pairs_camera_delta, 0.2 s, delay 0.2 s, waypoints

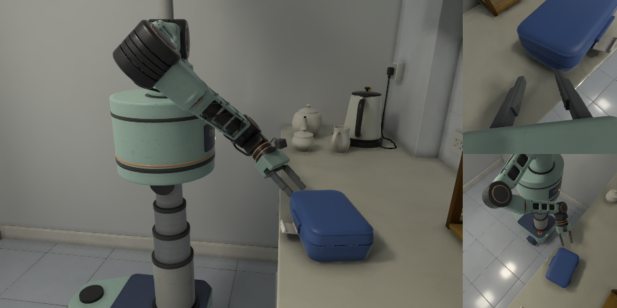R 178 101 907, 61 72 -33, -66 23 -71, 48. Camera 431, 0 -95 -32

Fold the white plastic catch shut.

position x=-70 y=+38 z=-51 rotation rx=+0.7 ry=-5.7 rz=-1.2 grip=-41
